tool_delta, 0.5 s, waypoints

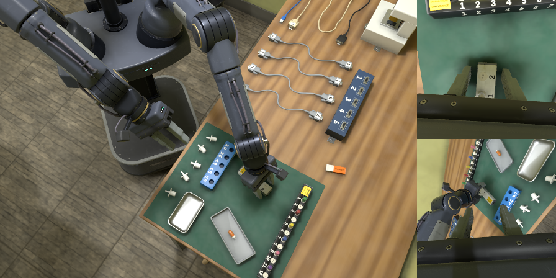R -95 836 369, 65 70 -31, -74 67 -5, 44. L 160 1066 311, 28 93 -25, -67 0 -75, 51. Camera 1084, -2 91 41, 100 2 0

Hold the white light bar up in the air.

R500500500 L501500498500500499449
